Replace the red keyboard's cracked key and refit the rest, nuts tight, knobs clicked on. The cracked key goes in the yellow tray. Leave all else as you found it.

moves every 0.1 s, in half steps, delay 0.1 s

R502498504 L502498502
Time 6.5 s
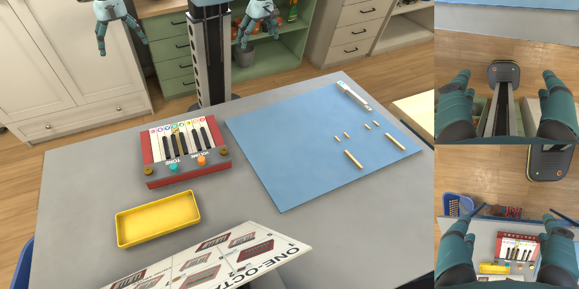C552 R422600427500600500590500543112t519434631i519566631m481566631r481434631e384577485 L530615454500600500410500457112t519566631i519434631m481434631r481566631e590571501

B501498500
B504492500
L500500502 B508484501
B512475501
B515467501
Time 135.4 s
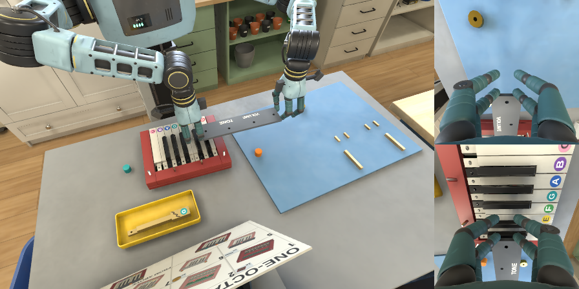C552 R474640366503600501473500596022t519481631i519519631m481519631r481481631e399560364 L545640387498600500528500404022t519519631i519481631m481481631r481519631e556586463

R417498438 L405496434
R417498438m500501500 L405498434r500501499
R417498438 L405498434
R417496438 L405498436498500502500m500501500
R419496438e438502507 L405498436r500502500
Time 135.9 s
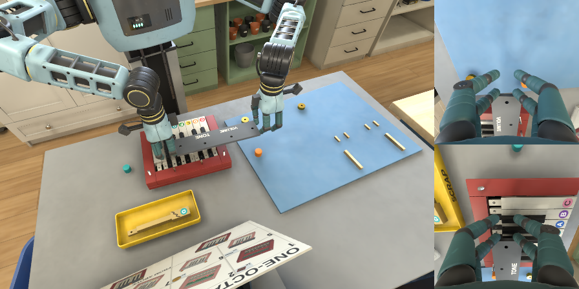C552 R456640352503600501472500596022t519481631i519519631m481519631r481481631e382561363 L528640373498600500528500404022t519519631i519481631m481481631r481519631e548588447

R419498438e442502509 L407498436
R424504443 L412502440
R436508451 L422506447r500501501
R457506468 L445506466m500499500
hold
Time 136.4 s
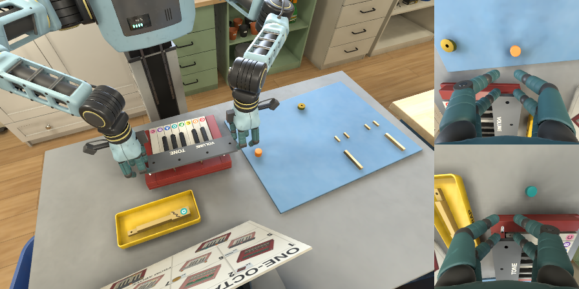C552 R439641339503600501473500596022t519481631i519519631m481519631r481481631e369562365 L511641360498600500528501404022t519519631i519481631m481482631r481520631e536588433

L486500495
hold
hold
Rr500500501
hold
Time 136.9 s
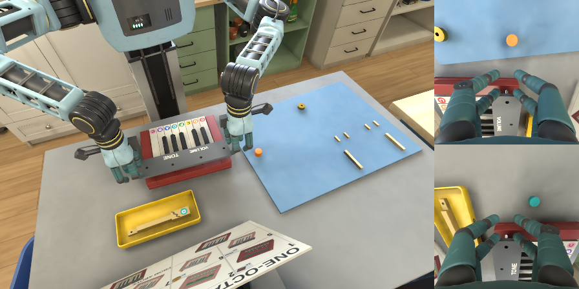C552 R436641337503600501473500596022t519481631i519519631m481519631r481481631e367562365 L508641357498600499528500404022t519519631i519481631m481481631r481519631e534588430

Lm500499500
Rm500501499
Rr500499500 Lr500500501
hold
hold
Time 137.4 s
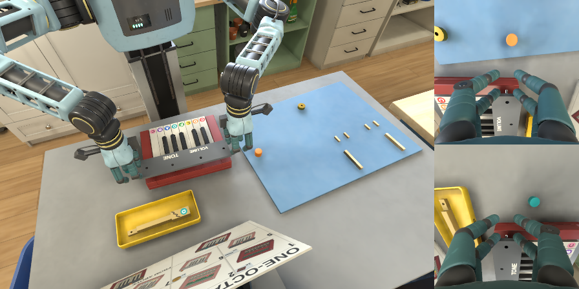C552 R436641336502600501473500596022t519481631i519519631m481519631r481481632e367562365 L507641357498600499528500404022t519519631i519481631m481481631r481519631e534588430

R506500504 L494500502
R506504504m500501501 L494504504r500500499
R508508504 L494508504
R508510504r500499499 L494512504r500501499
R508512504 L494512504
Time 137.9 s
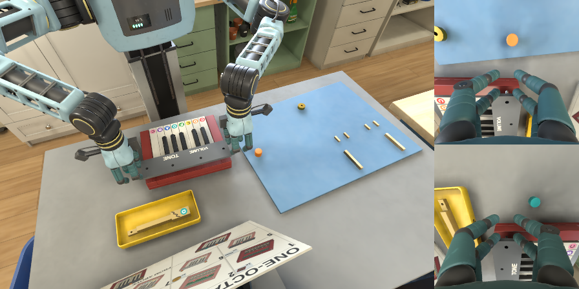C552 R436642336502600501473500596022t519481631i519519631m481519631r481481631e367563365 L507642357498600499528500404022t519519631i519481631m481481631r481519631e534588431

R506512504 L494514502m500499501
R506512506m500500501r500499500 L494512502
R506512506 L494512502
R506512506 L494512502
R506512504 L494512502
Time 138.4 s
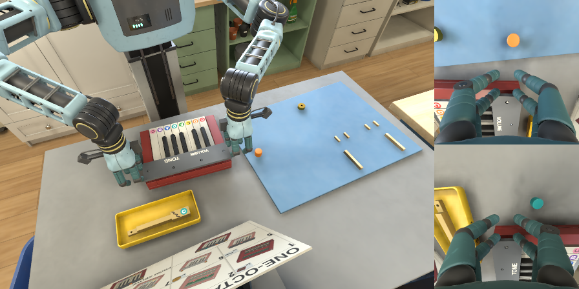C552 R436645336502600501472500596022t519481631i519519631m481519631r481481630e368564364 L507645358498600500528500404022t519519631i519481631m481481632r481519631e533590431

R506512504 L494514502
R506508504r500500501 L494512502r500501501
R506504504m500501500
Lm500500499
hold
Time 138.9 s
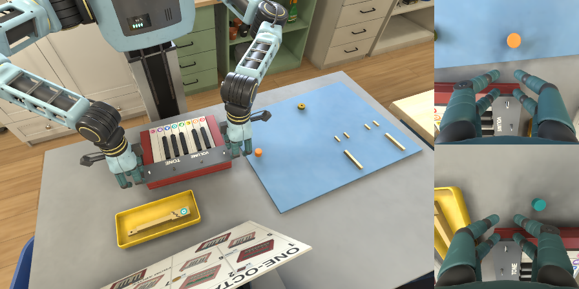C552 R436648336503600501472500596022t519481631i519519631m481519631r481481631e368565364 L507648358498600499528500404022t519519631i519481631m481481632r481519631e533591431

hold
R494494502t500494500i500506500m500508500r500493500 L506498504t500506500i500494500m500492500r500507500
R482484499500498500500m500509499r500492500 L516492507m500491500r500509500
R478464499m500510499r500491500 L520480509m500490500r500510500
R486446505500496500500i500503500m500505500r500496500 L522466511i500497500m500496500r500504500
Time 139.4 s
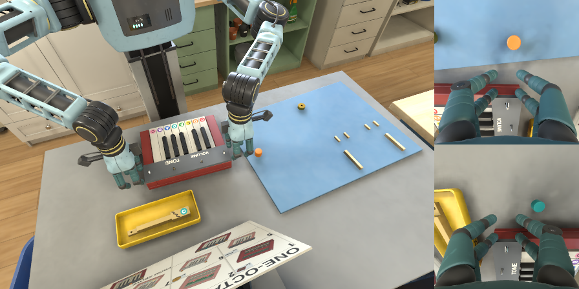C552 R434647336503600501472500596031t519476631i519523631m481525631r481475631e367565365 L509648358498600499528500404031t519524631i519477631m481475631r481525631e534591431

R513448523500492500500m500500501r500500499 L523464517m500500501r500499500
R544462540500486500500m500498500 L531468527m500502500
R579480561500478502500r500502500e561480487 L542480540m500502500
R607492577500472500500m500498500 L556490554
R624498589500468500500 L567498569
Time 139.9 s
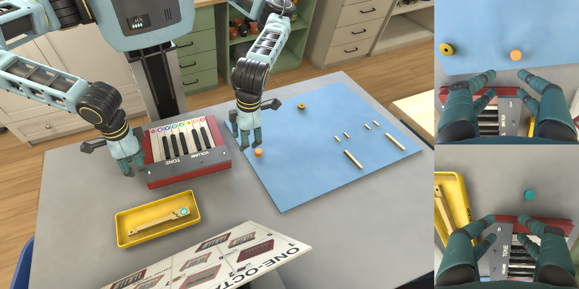C552 R441639343503600501463500593034t519475631i519525631m481526631r481474631e368561365 L515641363498600499528499404034t519525631i519475631m481474631r481526631e539589435

R630500596500466500500 L575498579
R632500598500466500500 L578498583
R632500598500466498500 L580500586
R632500598500466498500 L580500586
R632500596500464498500e629512524 L580500586
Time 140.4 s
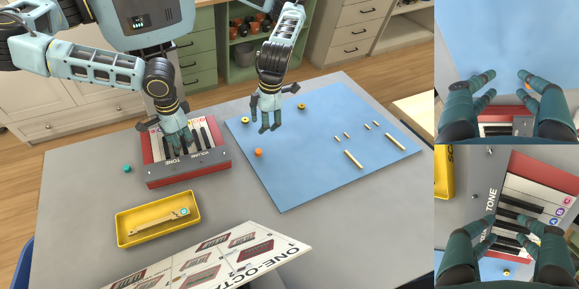C552 R468639362502600501442500581034t519475631i519525631m481525631r481475631e392560363 L531641379498600498528499404034t519525631i519475631m481474631r481525631e551588452

R632500596500464498500e631512536 L580498584
R632500596500464498500 L582500584
R630500596500466496500 L583504582502502504500
R628504594502466496500 L583508580500502508500
R624516589504468494500 L581514570497500514500
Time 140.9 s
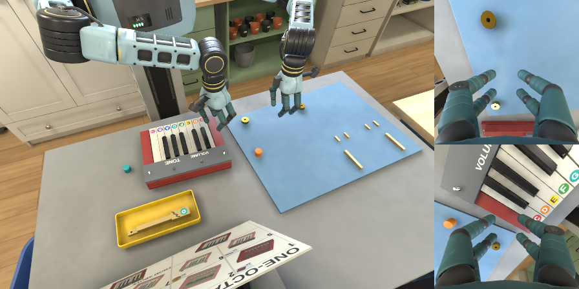C552 R496639382501600502423499564034t519475631i519525631m481525631r481475631e419563371 L548642396496600499528500404034t519525631i519475631m481474631r481525631e558586471

R615530583508472492500 L577520561495500516500
R597538570511478488500 L566520549495500516500
R574538553511484488500 L550516538495500514500
R543528532 L529510523
R519514515
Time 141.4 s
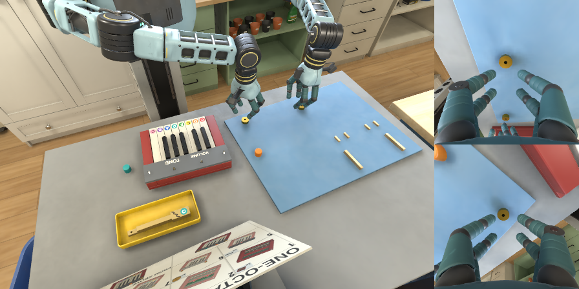C552 R517646397504599509413499549034t519475631i519525631m481525631r481475631e439573386 L562646407485599495528500404034t519525631i519475631m481474631r481525631e559584485

hold
R498500500500500498500
hold
hold
hold
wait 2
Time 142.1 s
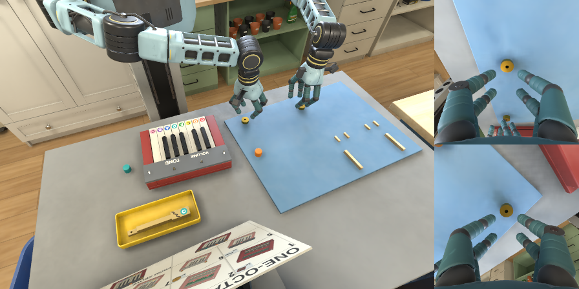C552 R519647398505599510413500549034t519475631i519525631m481525631r481475631e441576389 L563646408484599495528500404034t519525631i519475631m481474631r481525631e559584486

R496512500 L498512500
R498526500 L498528500
R498538500 L498538500
R498536500 L498536500500500500500
R496524502 L498524500
R496512502
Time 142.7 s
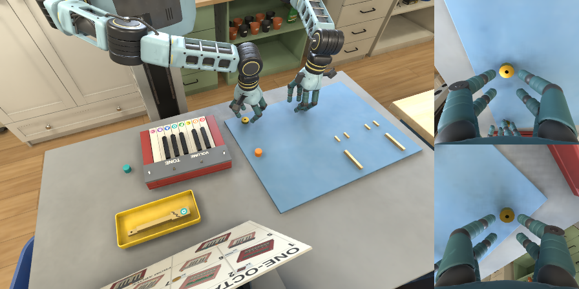C552 R519652398505599510413500549034t519475631i519525631m481525631r481475631e441579390 L563652408484599495528500404034t519525631i519475631m481474631r481525631e559586485

L496502502500500500500
hold
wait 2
Rt500511500i500489500m500489500r500511500 Lt500489500i500511500m500511500r500488500
Lm500512500
Rt500502500i500498500m500497499r500503499 Lt500494500i500505500m500506500r500495500
